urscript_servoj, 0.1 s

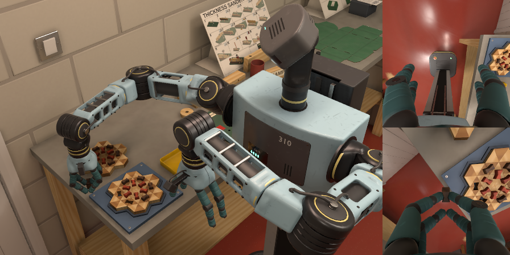R joints 44 79 -41 102 -97 96 54, 432 -428 100, 0 -1 -100, -83 56 0, 6, tips 19 -11 130, 19 10 131, -19 8 130, -19 -8 129. L joints 105 9 -80 100 -73 99 4, 345 -51 245, 0 0 -100, 0 -100 0, 112, tips 19 66 131, 19 -66 131, -19 -66 131, -19 66 131. Torso joints 684. Base. Camera 817 440 1001, -54 -57 -61, -71 70 -3
servoj([0.7765, 1.3731, -0.7151, 1.7870, -1.6999, 1.6725, 0.9396]) # right
rq_move(242) # right
set_thumb([0.019, -0.011, 0.130]) # right
set_index([0.019, 0.010, 0.131]) # right
set_middle([-0.019, 0.008, 0.130]) # right
set_ring([-0.019, -0.008, 0.129]) # right
servoj([1.8336, 0.1536, -1.3935, 1.7397, -1.2748, 1.7357, 0.0630]) # left
rq_move(0) # left
set_thumb([0.019, 0.066, 0.131]) # left
set_index([0.019, -0.066, 0.131]) # left
set_middle([-0.019, -0.066, 0.131]) # left
set_ring([-0.019, 0.066, 0.131]) # left
set_torso([0.684])
set_base([0.000, 0.000, 0.0000])

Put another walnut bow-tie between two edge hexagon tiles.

servoj([0.8458, 1.2675, -0.7749, 1.8040, -1.7499, 1.7096, 0.9759]) # right
rq_move(255) # right
set_thumb([0.019, -0.009, 0.130]) # right
set_index([0.019, 0.007, 0.129]) # right
set_middle([-0.019, 0.007, 0.130]) # right
servoj([1.8340, 0.1532, -1.3929, 1.7399, -1.2742, 1.7356, 0.0639]) # left
set_base([0.000, 0.000, 0.0002])
